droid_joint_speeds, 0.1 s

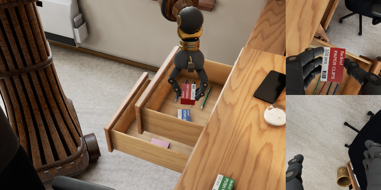R joints 45 21 51 15 -98 -103, 661 -453 824, 0 0 -100, 0 100 0, 126, tips 0 -75 145, 23 74 147, 0 74 147, -23 74 147. L joints -5 55 94 62 -70 66, 493 507 794, 29 -13 -95, -42 -91 -1, 39, tips 0 28 144, 23 -28 147, 0 -28 146, -23 -29 146. Torso joints 744. Camera 1294 129 1635, -69 20 -69, 33 94 -6

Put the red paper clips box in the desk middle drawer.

[0.00, 0.00, -0.01, 0.00, 0.01, 0.00, 0.00, 0.000, 0.000, 0.000, 0.000, 0.000, 0.000, 0.000, 0.000, 0.000, 0.000, 0.000, 0.000, -0.47, -0.09, 0.74, -0.51, 0.06, 0.92, 0.81, 0.000, 0.000, 0.000, 0.000, 0.000, 0.000, 0.000, 0.000, 0.000, 0.000, 0.000, 0.000, 0.000]
